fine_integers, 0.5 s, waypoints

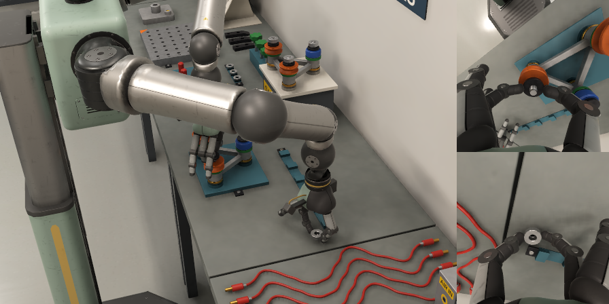R 502 -322 19, 1 0 -100, -39 92 0, 27, tips 0 -23 145, 23 103 129, 0 21 147, -23 102 129. L 315 -39 104, -1 -1 -100, 60 80 -1, 29, tips 0 25 129, 23 -79 145, 0 -21 131, -23 -79 145. Base. Camera 45 -1434 1067, 18 81 -56, 96 -26 -6
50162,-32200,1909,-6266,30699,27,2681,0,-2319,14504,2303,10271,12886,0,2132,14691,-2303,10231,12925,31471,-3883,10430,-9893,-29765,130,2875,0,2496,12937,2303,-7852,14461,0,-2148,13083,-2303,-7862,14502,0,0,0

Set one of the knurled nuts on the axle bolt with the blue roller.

50169,-32190,3802,-7202,30513,48,963,0,-1098,14069,2303,9157,13838,0,270,13996,-2303,9146,13826,31465,-3924,9554,-9874,-29747,103,3159,0,2705,12929,2303,-7818,14476,0,-2250,13084,-2303,-7916,14515,0,-12,-4
